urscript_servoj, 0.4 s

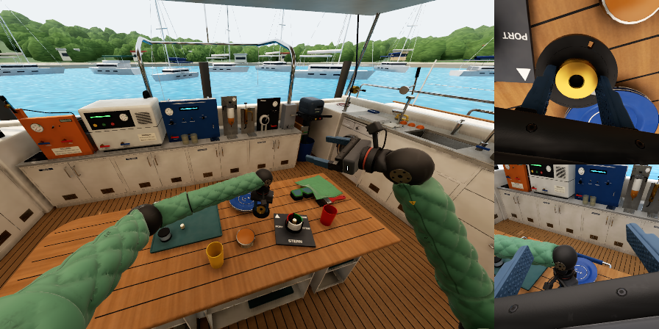R joints 21 43 2 142 -119 61 -4, 631 -240 568, 76 63 -16, 65 -72 25, 110. L joints 60 17 -75 89 61 -94 53, 772 -77 133, 0 1 -100, 23 97 1, 47. Torso joints 791. Camera 153 -4 812, 84 0 -54, 0 -100 0
servoj([0.3662, 0.7478, 0.0324, 2.4785, -2.0754, 1.0632, -0.0713]) # right
rq_move(0) # right
servoj([1.0522, 0.3023, -1.3039, 1.5477, 1.0634, -1.6447, 0.9228]) # left
rq_move(146) # left
set_torso([0.791])

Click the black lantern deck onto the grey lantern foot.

servoj([0.3675, 0.7471, 0.0301, 2.4796, -2.0774, 1.0643, -0.0701]) # right
servoj([1.1220, 0.1334, -1.3920, 1.4541, 1.1088, -1.6160, 0.4722]) # left
rq_move(169) # left
